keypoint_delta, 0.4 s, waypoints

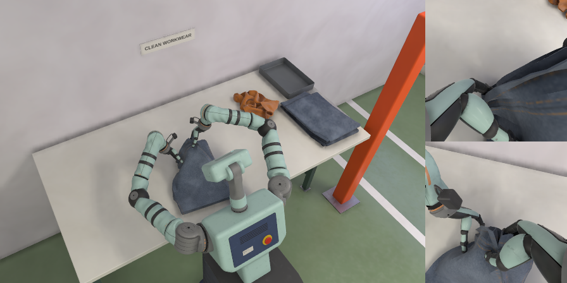R -57 1394 1207, -23 73 -65, -28 59 76, 19, tips 16 31 103, 17 72 108, 3 52 107. L -117 1497 1190, 70 59 -40, 18 -69 -70, 81, tips 13 10 103, 18 -90 104, 3 -90 105. Base. Camera 1554, 2 75 66, 100 -3 0

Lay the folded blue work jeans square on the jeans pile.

R500499501496508510504490488t498510496i500501499m501488495 L506498509478489475516485483t499501500i500500500m500500501
